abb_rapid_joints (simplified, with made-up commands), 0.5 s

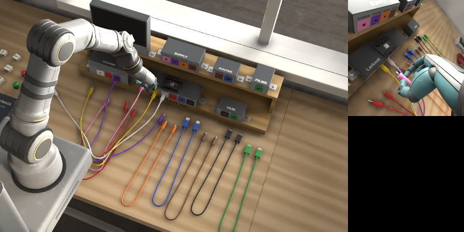R joints 9 27 -2 111 -36 39 107, 460 -131 904, 5 23 -97, 3 -97 -23, 1, tips 15 29 90, 16 46 92, 6 37 53. Torso joints 580. Base. Camera -401 -547 2160, 53 19 -83, 39 -92 4
MoveAbsJ [9.1,27.1,-2.0,111.1,-35.7,39.4,106.6], v10, fine, tool0;
g_MoveTo 0.5;
Set_thumb [15.2,28.8,90.1];
Set_index [15.8,46.4,92.1];
Set_middle [5.6,37.4,52.7];
Set_torso [579.7];
Set_base [0.0,0.0,0.0];

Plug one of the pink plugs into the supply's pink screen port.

MoveAbsJ [17.1,29.7,1.0,101.3,-26.5,40.6,94.6], v100, fine, tool0;
g_MoveTo 0.4;
Set_thumb [17.1,47.6,78.1];
Set_index [19.6,27.3,77.7];
Set_middle [5.6,36.9,53.0];
Set_base [0.1,0.1,0.0];
